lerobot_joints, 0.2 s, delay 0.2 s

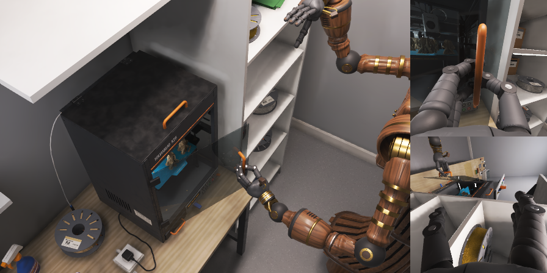R joints 74 -14 87 61 -110 -19, 577 72 752, 11 90 -41, 6 41 91, 126, tips 0 -75 145, 23 74 147, 0 74 147, -23 74 147. L joints -15 44 97 10 26 124, 580 404 307, 93 -32 20, -33 -94 0, 0, tips 0 1 141, 23 2 143, 0 -9 147, -23 8 139. Torso joints 829. Camera 140 1212 1611, 39 -51 -77, -82 -57 -3
{"right_j1.pos": 74.0, "right_j2.pos": -14.0, "right_j3.pos": 87.0, "right_j4.pos": 61.4, "right_j5.pos": -110.1, "right_j6.pos": -19.1, "right_grip.pos": 100, "right_thumb_x.pos": 0.0, "right_thumb_y.pos": -75.3, "right_thumb_z.pos": 145.1, "right_index_x.pos": 23.0, "right_index_y.pos": 73.7, "right_index_z.pos": 146.7, "right_middle_x.pos": 0.0, "right_middle_y.pos": 73.7, "right_middle_z.pos": 146.7, "right_ring_x.pos": -23.0, "right_ring_y.pos": 73.7, "right_ring_z.pos": 146.7, "left_j1.pos": -15.4, "left_j2.pos": 44.2, "left_j3.pos": 97.0, "left_j4.pos": 9.6, "left_j5.pos": 25.8, "left_j6.pos": 123.8, "left_grip.pos": 0, "left_thumb_x.pos": 0.0, "left_thumb_y.pos": 1.3, "left_thumb_z.pos": 140.7, "left_index_x.pos": 23.0, "left_index_y.pos": 1.9, "left_index_z.pos": 143.2, "left_middle_x.pos": 0.0, "left_middle_y.pos": -8.5, "left_middle_z.pos": 146.6, "left_ring_x.pos": -23.0, "left_ring_y.pos": 8.2, "left_ring_z.pos": 139.5, "t1.pos": 828.6}

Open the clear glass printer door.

{"right_j1.pos": 74.0, "right_j2.pos": -14.1, "right_j3.pos": 86.8, "right_j4.pos": 61.2, "right_j5.pos": -110.1, "right_j6.pos": -19.2, "right_grip.pos": 100, "right_thumb_x.pos": 0.0, "right_thumb_y.pos": -75.3, "right_thumb_z.pos": 145.1, "right_index_x.pos": 23.0, "right_index_y.pos": 73.6, "right_index_z.pos": 146.8, "right_middle_x.pos": 0.0, "right_middle_y.pos": 73.6, "right_middle_z.pos": 146.8, "right_ring_x.pos": -23.0, "right_ring_y.pos": 73.6, "right_ring_z.pos": 146.8, "left_j1.pos": -31.1, "left_j2.pos": 60.4, "left_j3.pos": 95.2, "left_j4.pos": 30.8, "left_j5.pos": 44.9, "left_j6.pos": 114.1, "left_grip.pos": 0, "left_thumb_x.pos": 0.0, "left_thumb_y.pos": -19.0, "left_thumb_z.pos": 127.7, "left_index_x.pos": 23.0, "left_index_y.pos": 10.4, "left_index_z.pos": 138.1, "left_middle_x.pos": 0.0, "left_middle_y.pos": 10.8, "left_middle_z.pos": 137.9, "left_ring_x.pos": -23.0, "left_ring_y.pos": 9.0, "left_ring_z.pos": 139.4, "t1.pos": 828.5}
